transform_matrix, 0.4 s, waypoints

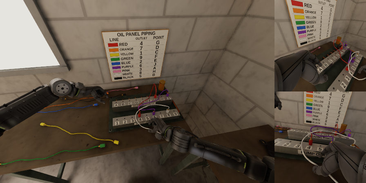R 423 -72 38, 16 56 -81, 99 -8 13, 17, tips 13 19 105, 13 60 105, 5 36 62, -8 34 56, -18 33 50. L 509 175 179, -21 -63 -75, -97 20 10, 17, tips 13 -19 105, 13 -60 105, 5 -37 63, -9 -33 56, -18 -33 50. Base. Head 0 42. Camera 137 1 571, 74 0 -67, 0 -100 0
right matrix: -0.009 0.988 0.156 0.423 0.825 -0.081 0.559 -0.072 0.565 0.134 -0.814 0.038; gripper: 0.017; thumb: 0.013 0.019 0.105; index: 0.013 0.060 0.105; middle: 0.005 0.036 0.062; ring: -0.008 0.034 0.056; little: -0.018 0.033 0.050
left matrix: -0.090 -0.974 -0.206 0.509 -0.746 0.203 -0.634 0.175 0.660 0.097 -0.745 0.179; gripper: 0.017; thumb: 0.013 -0.019 0.105; index: 0.013 -0.060 0.105; middle: 0.005 -0.037 0.063; ring: -0.009 -0.033 0.056; little: -0.018 -0.033 0.050
base: 0.000 0.000 0.000
head: 0.001 0.733

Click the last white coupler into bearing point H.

right matrix: -0.009 0.988 0.156 0.414 0.825 -0.081 0.559 -0.109 0.565 0.134 -0.814 0.129; gripper: 0.016; little: -0.018 0.033 0.049
left thumb: 0.012 -0.018 0.105; little: -0.017 -0.033 0.049
